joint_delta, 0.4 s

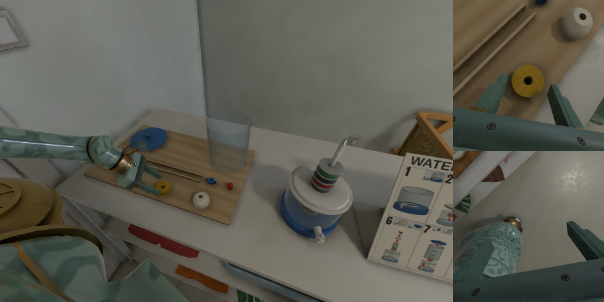R joints 21 79 -55 120 76 -72 74, 296 -386 736, 0 0 -100, -13 -99 0, 110. L joints 76 105 -108 108 -62 35 -84, 328 476 826, 40 -40 -83, -70 -71 0, 61. Torso joints 296. Base. Head 36 42. Camera 150 50 1338, 60 44 -67, 59 -81 0

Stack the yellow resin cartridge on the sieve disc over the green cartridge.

R500501500500499501500500 L495464477487518454512500 E500500
